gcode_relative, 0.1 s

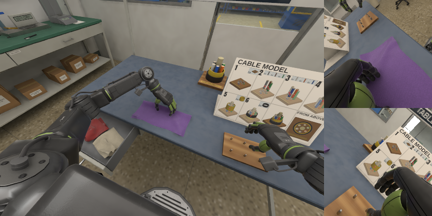R 424 -206 899, 32 10 -94, 90 28 34, 43, tips 15 18 124, 21 76 125, 4 76 125, -12 76 122, -28 78 109. L 496 179 816, -2 -1 -100, 5 100 -1, 64, tips 15 -8 125, 21 -86 125, 4 -86 125, -12 -86 121, -28 -89 109. Base. Head 22 48. Camera 95 29 1318, 62 25 -74, 37 -93 0

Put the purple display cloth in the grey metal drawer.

T1 G91 G1 X-0.3 Y-0.2 Z0.1 A0.0 B0.0 C0.0 S42.3
T2 G91 G1 X-0.3 Y-0.1 Z-1.3 A0.0 B0.0 C0.0 S64.0
